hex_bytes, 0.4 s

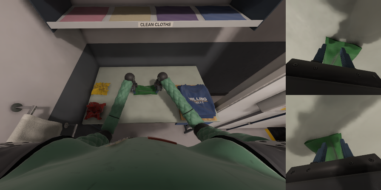R 140 821 563, -13 99 3, 2 3 -100, 40. L -85 819 555, 13 99 4, -2 -4 100, 42. Base. Head 0 58. Camera 1663, 0 85 52, 100 0 0

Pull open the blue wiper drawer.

7D980D65A8747E67F598C7D27EF6597A77E6809966800800800800800
